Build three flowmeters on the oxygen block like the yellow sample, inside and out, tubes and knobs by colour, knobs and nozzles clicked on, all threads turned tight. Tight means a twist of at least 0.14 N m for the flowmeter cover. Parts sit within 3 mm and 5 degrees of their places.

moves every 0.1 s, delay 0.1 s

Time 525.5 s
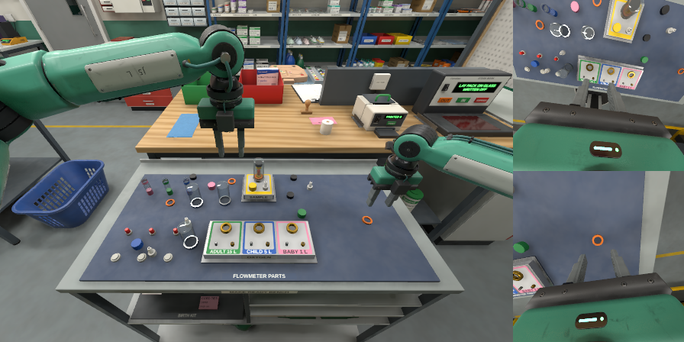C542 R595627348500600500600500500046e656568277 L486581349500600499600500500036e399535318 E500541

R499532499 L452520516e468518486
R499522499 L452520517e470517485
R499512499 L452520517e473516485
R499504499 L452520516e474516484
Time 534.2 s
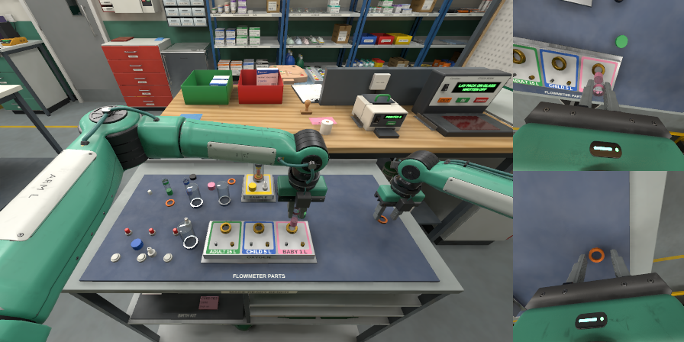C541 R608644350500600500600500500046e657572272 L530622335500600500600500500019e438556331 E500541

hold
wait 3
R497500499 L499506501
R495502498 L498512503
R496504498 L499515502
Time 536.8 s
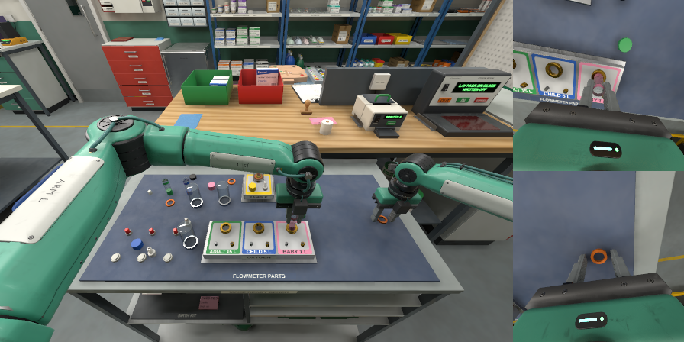C541 R607646350500600500600500500046e657573273 L530630336500600500600500499020e438560332 E500541

R499499499500500500500
hold
R499497499 L499497499
R499491499 L499491499
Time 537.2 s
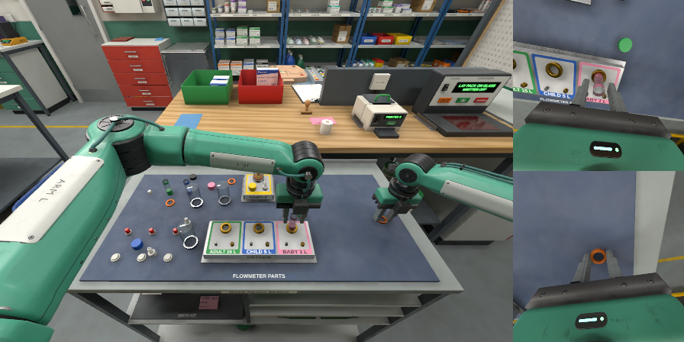C541 R607646350500600500600500500029e657573273 L530630336500600500600500499036e438560332 E500541

R493483498 L499483499
R480478496 L498475499
R466475494 L493473501
R455476492 L481480508
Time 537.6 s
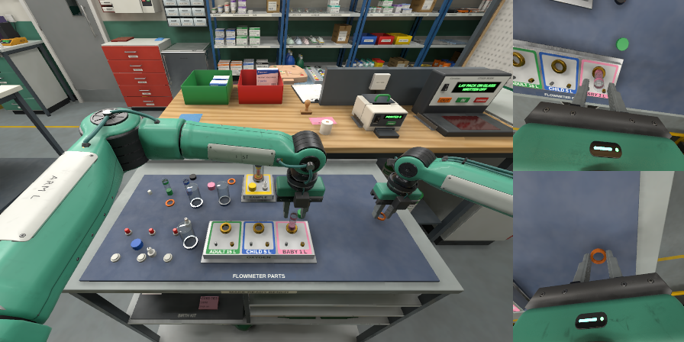C541 R601639349500600501600500500029e657572273 L529622336500600500600500499036e437557332 E500541

R450478491 L467489515
R448478491e485497527 L456496520
R448477491e482494530 L451499522
R449478490e480494531 L449500523
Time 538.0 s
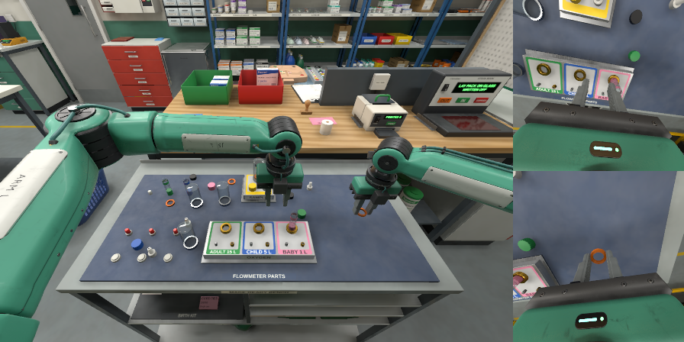C542 R581630345500600501600500500029e652571282 L515618343500600500600500500036e425555330 E500541

R449478490 L449500523
R449478490 L449500524
R448478490 L449500524
R448478490 L448500523
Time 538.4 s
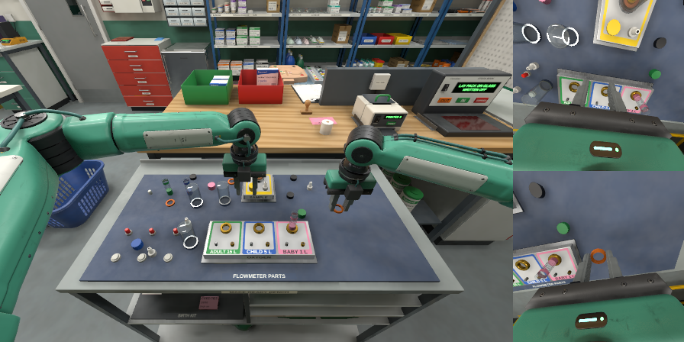C542 R560621341500600500600500500029e643569296 L493618353500600500600500499036e407555325 E500541

R449478490e467491533 L448500523e468500485
R450481490e466491531 L449500523
R455486491e465493528 L450500523
R465496493e471499521 L450500523
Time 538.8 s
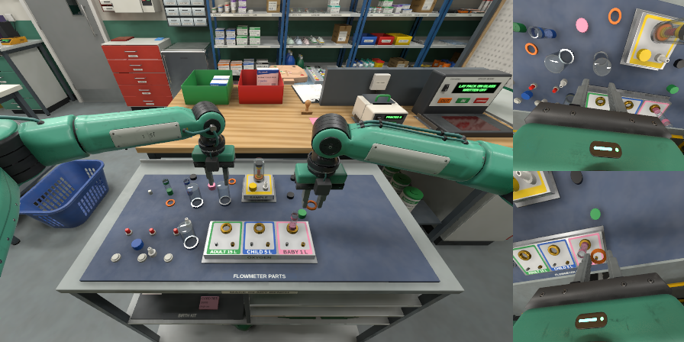C542 R539612337501600500600499500029e629565310 L471619364501600500600499499036e392556318 E500541

R476505495e482505513 L450501523
R489510497e491506506 L450501523
R498510498 L454504521
R501505499 L463510518
